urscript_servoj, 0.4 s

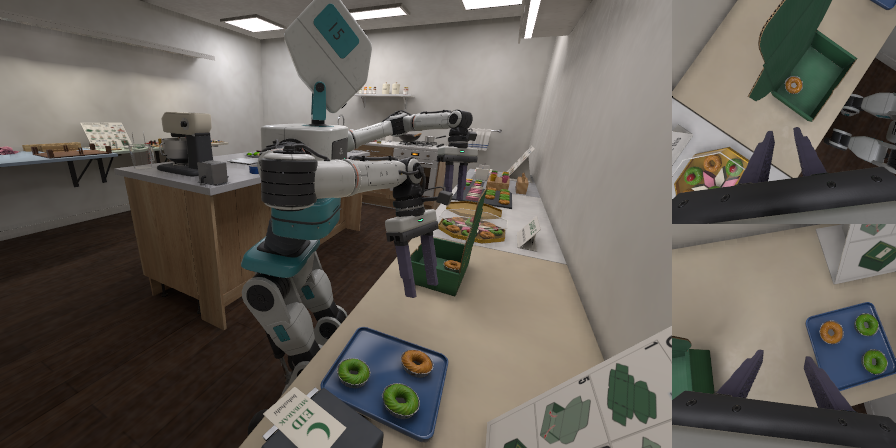R joints 102 66 -102 127 75 -88 97, 425 -315 927, 27 -18 -95, -58 -81 -1, 73. L joints 111 37 -100 85 112 -83 -14, 525 153 1032, 6 -20 -98, -88 -47 4, 35. Torso joints 339. Base. Camera 374 -955 1290, -22 91 -34, 97 25 4
servoj([1.7835, 1.1595, -1.7806, 2.2173, 1.3033, -1.5340, 1.6885]) # right
rq_move(110) # right
servoj([1.9457, 0.6485, -1.7452, 1.4907, 1.9544, -1.4556, -0.2525]) # left
rq_move(185) # left
set_torso([0.339])
set_base([0.000, 0.000, 0.0000])

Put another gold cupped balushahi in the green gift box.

servoj([1.7560, 1.4253, -1.8384, 2.1230, 1.2163, -1.4623, 1.5245]) # right
servoj([1.9467, 0.6474, -1.7453, 1.4892, 1.9547, -1.4574, -0.2524]) # left
set_torso([0.338])
set_base([0.000, 0.000, -0.0002])
